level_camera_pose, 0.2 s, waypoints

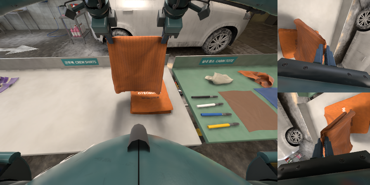R 107 152 444, 0 84 54, 0 54 -84, 7. L -120 154 447, 0 85 53, 0 -53 85, 7. Base. Head 0 48. Camera 1392, 0 74 67, 100 0 0
R527538361500584554500554416007 L470538362500585553500447585007 B500500500 E500500

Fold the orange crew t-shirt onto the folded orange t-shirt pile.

R527538361500584554500554416005 L470538362500585553500447585005 B500497501 E499500
